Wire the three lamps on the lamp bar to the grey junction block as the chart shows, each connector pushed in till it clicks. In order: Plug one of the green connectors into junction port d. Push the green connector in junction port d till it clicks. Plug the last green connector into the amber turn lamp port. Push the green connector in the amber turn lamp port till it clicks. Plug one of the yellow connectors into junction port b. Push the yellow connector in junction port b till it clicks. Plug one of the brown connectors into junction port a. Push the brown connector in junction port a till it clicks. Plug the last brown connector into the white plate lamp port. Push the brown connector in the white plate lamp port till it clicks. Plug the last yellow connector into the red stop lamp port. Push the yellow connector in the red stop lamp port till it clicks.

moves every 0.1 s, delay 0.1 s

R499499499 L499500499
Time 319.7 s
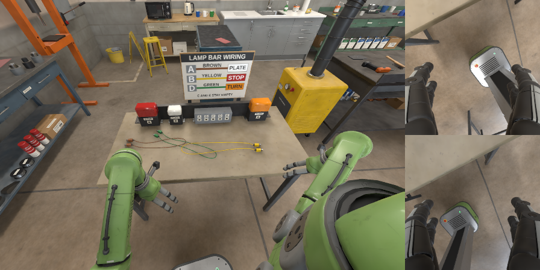C547 R607651331495599511595508469126t518426647i518574647m482574647r482426647e561616272 L456651309510599505592492463126t518574647i518426647m482426647r482574647e449618235 E486547

hold
L500499499
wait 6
L498499501501501500500t500499500i500501500m500501500r500499500
L492495512505504501500t500494500i500506500m500506500r500494500
L483490526510509503500t500488500i500512500m500512500r500488500
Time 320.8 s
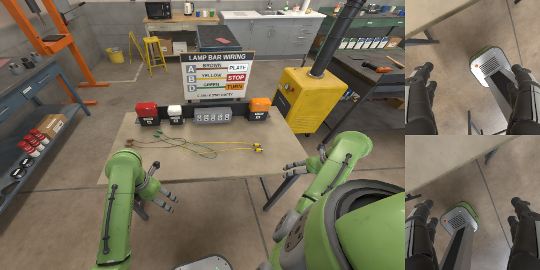C547 R607651331495599510595508469126t518426647i518574647m482574647r482426647e561616272 L456651310510599505592492462126t518574647i518426647m482426647r482574647e449618235 E486547

L473484538513513506500t500489500i500512500m500512500r500488500
L464481545515516509500t500491500i500511500m500511500r500489500e495505528
Re500499500 L458481544515518512500t500494500i500511500m500511500r500489500e494502527
L455483540513518515500t500495500i500511500m500511500r500489500
L452486533511518516500t500495500i500511500m500511500r500489500
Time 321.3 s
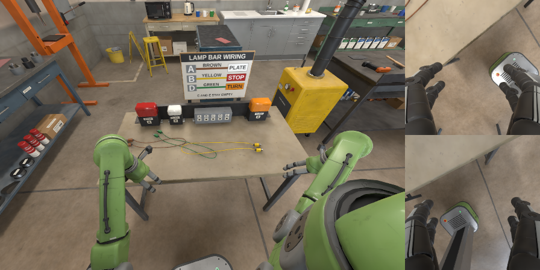C547 R607651331495599510595508469126t518426647i518574647m482574647r482426647e561615271 L441643330502597524580513441100t518559647i518443647m482443647r482557647e447620247 E486547

L450488528509518518500t500493500i500511498m500511498r500489498
L448494521505517519500t500492500i500511493m500511493r500489493
L447498515502517520500t500491500i500512488m500512488r500488488
L446504509499517520500t500491498i500512486m500512486r500488486
L446510503496517520500t500491494i500511490m500511490r500489490
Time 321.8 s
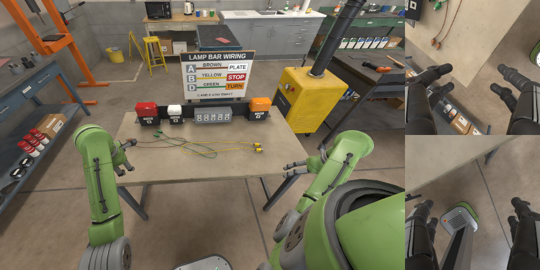C547 R607651331495599511595508469126t518426647i518574647m482574647r482426647e561615271 L414638344483591537549540423070t518548647i518462641m482462641r482538641e441625259 E486547

L446517496492517520500t500491491i500511495m500511495r500489495
L447523489489517520500t500491487i500503498m500503498r500497498
L449530481486518519500t500489489i500505499m500505499r500496499
L452535474484518517500t500491493
L457541467481518515500t500492497
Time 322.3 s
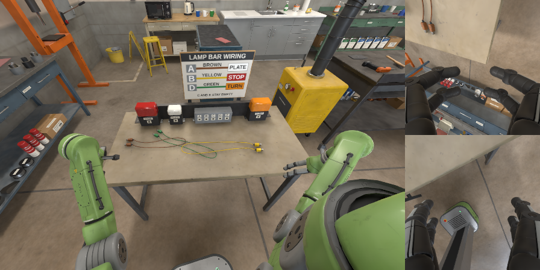C547 R607651331495599511595508469126t518426647i518574647m482574647r482426647e561615271 L386648342464588531507536407042t518532633i518474630m482474630r482526630e436631261 E486547

L464542464480517513500t500502502i500504499m500504499r500496499
L474538466482514510500t500494497i500512495m500512495r500487495
L482531471485511507500t500499499i500501500m500501500r500499500
L491518482491506504500t500492496i500505498m500505498r500494498
Lt500500501i500493503m500493503r500506503
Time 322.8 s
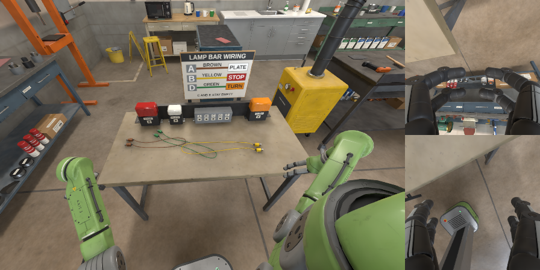C547 R607651331495599511595508469126t518426647i518574647m482574647r482426647e561615271 L368668325453587514476503403025t518524630i518483628m482483628r482517628e436637253 E486547

L500500498r500505502
hold
hold
hold
hold
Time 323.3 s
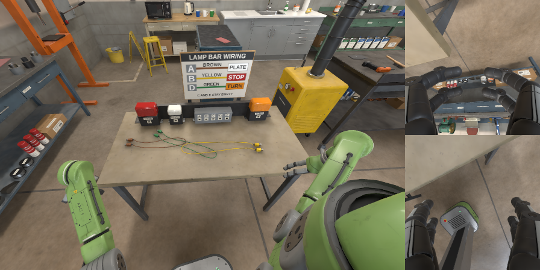C547 R607651331495599510595508469126t518426647i518574647m482574647r482426647e561615271 L368670324452587513474500403032t518524631i518476631m482476631r482524630e436638253 E486547

L500499498
hold
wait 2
B502498499
B507494498
B515487495
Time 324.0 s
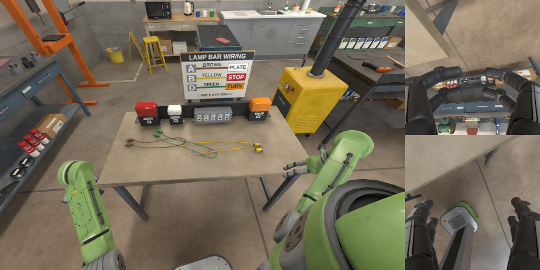C547 R607651331495599511595508469126t518426647i518574647m482574647r482426647e561615272 L368669323452587513474500403032t518524631i518476631m482476631r482524630e436638253 E486547

B523480492
B531473489
B538468487
B543463486
R501501501 B547459484
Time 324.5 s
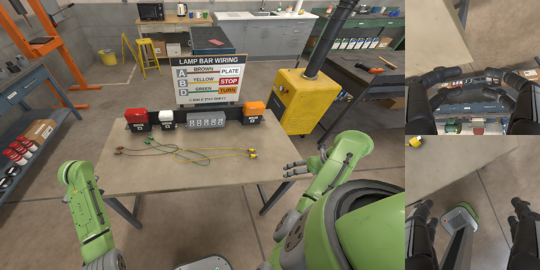C547 R607650332495599511595508469126t518426647i518574647m482574647r482426647e561615273 L368669324452587513474500403032t518524631i518476631m482476631r482524630e437638254 E486547

B550457483
B552455482
B552455482
B551455482
B549457483
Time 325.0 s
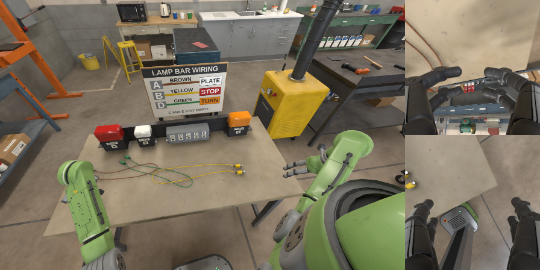C547 R607651331495599510595508469126t518426647i518574647m482574647r482426647e561615272 L368670323452587513474500403032t518524631i518476631m482476631r482524630e436638253 E486547

B545460484
B541464486
R499498497 B536469488
B530475490
B522482492
